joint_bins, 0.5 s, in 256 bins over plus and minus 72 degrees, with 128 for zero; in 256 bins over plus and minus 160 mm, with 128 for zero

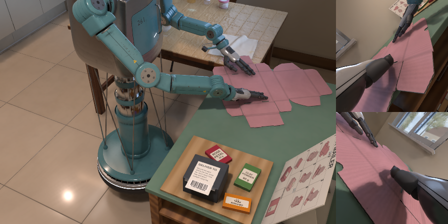R joints 44 2 -50 51 43 -31 -18, 571 27 767, 14 14 -98, 69 69 20, 45, tips 56 92 68, 28 148 91, 4 155 100. L joints -3 21 -5 102 26 -43 -8, 449 259 768, 20 -5 -98, -95 25 -20, 44, tips 56 -91 68, 27 -147 93, 4 -155 101. Torso joints 344. Base. Camera 832 -1138 1780, -36 66 -66, 89 46 -2

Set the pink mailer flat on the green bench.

114 140 131 157 111 120 145 78 130 128 129 127 124 134 128 127 129 125 128 126 132 127 128 127 78 127 128 128 128 131 133 129 125 125 128 128 128 128
